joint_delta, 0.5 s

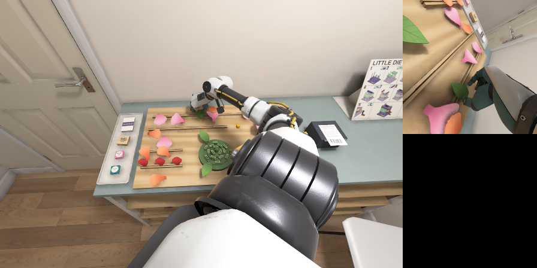R joints 2 57 77 79 -51 -69, 433 -571 49, 21 -28 -94, 73 68 -4, 17, tips 15 24 124, 15 70 125, 6 44 74, -10 40 66, -21 39 60. Torso joints 446. Base. Head -53 53. Camera 35 -66 691, 36 -48 -80, -80 -60 0

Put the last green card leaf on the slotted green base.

R509487485494498487499t500500500i500500500m499500500r500500499l500500500 B500500500
